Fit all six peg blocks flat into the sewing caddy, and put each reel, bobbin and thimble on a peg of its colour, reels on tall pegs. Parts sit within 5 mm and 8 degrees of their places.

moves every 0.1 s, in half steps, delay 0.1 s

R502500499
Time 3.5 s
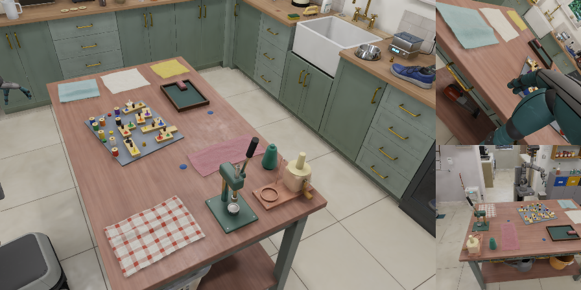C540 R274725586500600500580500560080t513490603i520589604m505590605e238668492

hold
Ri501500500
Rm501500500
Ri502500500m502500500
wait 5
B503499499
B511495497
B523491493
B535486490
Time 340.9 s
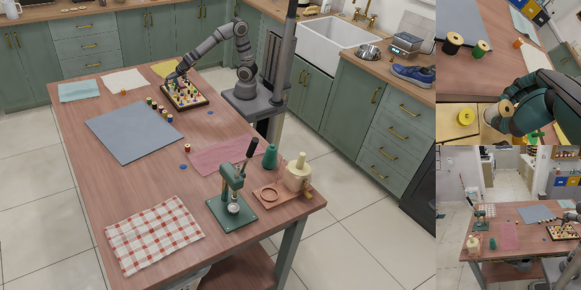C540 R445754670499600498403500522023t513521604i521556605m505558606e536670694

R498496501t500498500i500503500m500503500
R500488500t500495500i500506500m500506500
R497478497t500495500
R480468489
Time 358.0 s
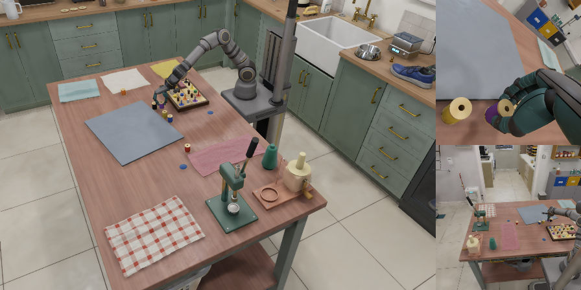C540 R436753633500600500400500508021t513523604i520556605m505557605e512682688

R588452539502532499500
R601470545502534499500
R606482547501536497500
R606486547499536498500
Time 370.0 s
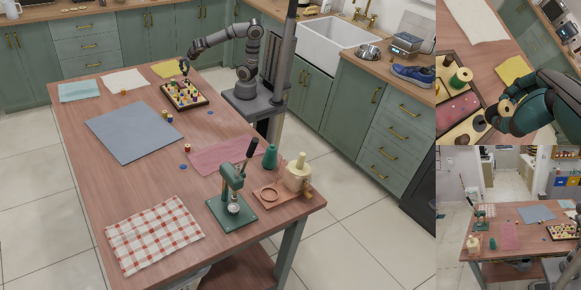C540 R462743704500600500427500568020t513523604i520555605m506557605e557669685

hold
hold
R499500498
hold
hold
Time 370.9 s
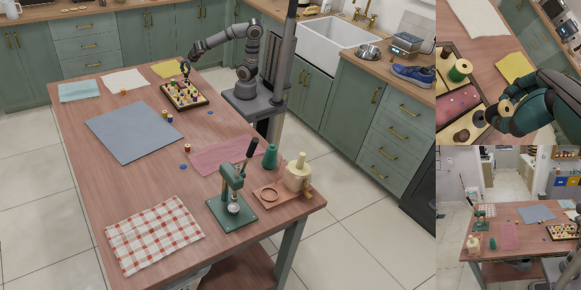C540 R463746704501600501427501569020t513523604i520555605m506557605e555669685

R500510500t501510498i499496500
R500512500
R498512501
R498512501
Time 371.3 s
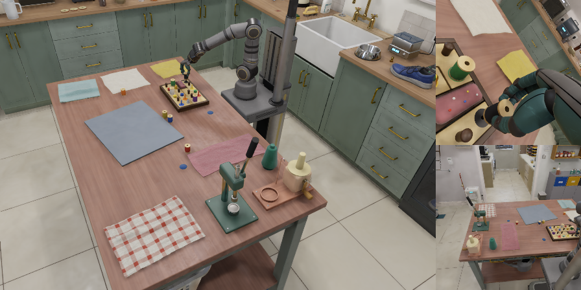C540 R463748704502600501427501569020t513523604i520555605m506557605e554668686

R498512501
R498512501
R498512501
R500512500
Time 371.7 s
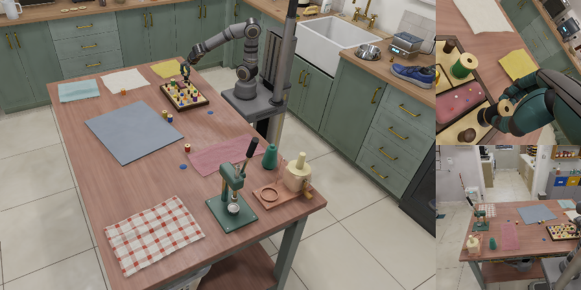C540 R463750704502600501427501569020t513523604i520555606m506557605e553668687

R500512500
R500512500
R498512501
R498510501
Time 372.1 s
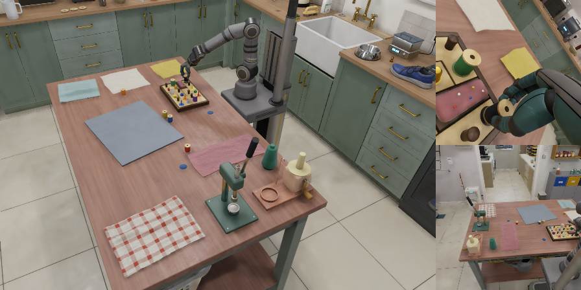C540 R463753704502600501427501569020t513523604i520555606m506557605e552668687

R498508501
hold
hold
hold
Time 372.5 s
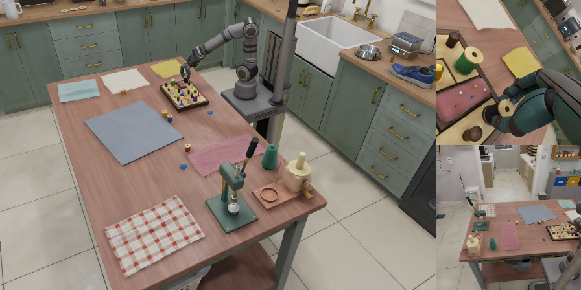C540 R463754704502600501427501569020t513523604i520555606m506557605e551668688

R498498501t500505499i500498499m500497499
Rt501500500i500499500m500499500
R498496501t500499500i500501500m500501500
Rt500499500i500502500m500502500
Rt500498500i500503500m500503500
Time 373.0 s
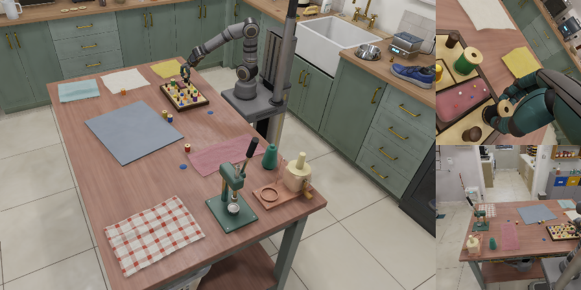C540 R463754704502600501427501569023t513521604i520556606m506558605e551668688

R500498500t500497500i500503500m500503500
R500490500t500494500i500507500m500505500
R498478496500498500500
R495466478
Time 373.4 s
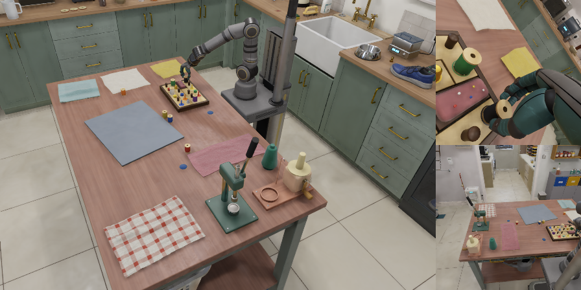C540 R463753704502600501427501569031t513517604i520561606m506562605e552668688

R491460456500494500500i500501500
R486470424500488500500t499499500
R481484397500480500500
R479498381498474501500
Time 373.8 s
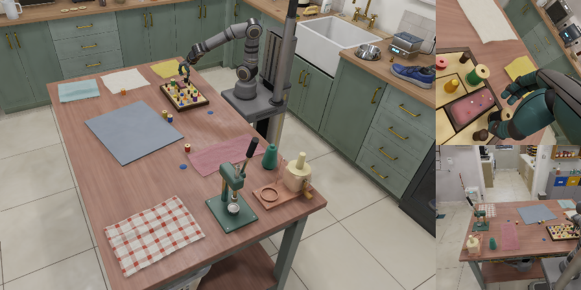C540 R461746695502600501424501565036t513515604i520564606m506564605e554668686

R477502377498470501500
R477504377498470501500
R480506378500470500500
R480506378498470501500
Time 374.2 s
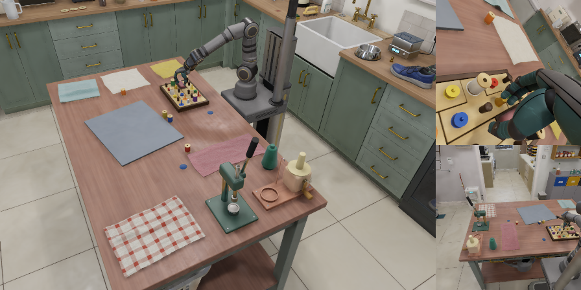C540 R458747672501600501413500550036t512515604i520564606m506564605e549668688

R479504377498470501500e420514527
R477504377498470501500
R478502379498472501500
R478504379498470501500
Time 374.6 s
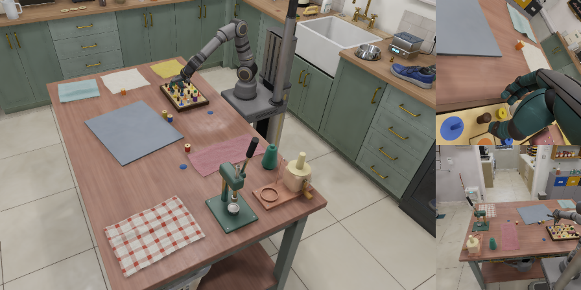C540 R454748650501600501405500533036t512515604i520564606m506564605e535671692

R480504378498470501500
R478506379498470501500
R479508381498472501500
R481520397498478501500
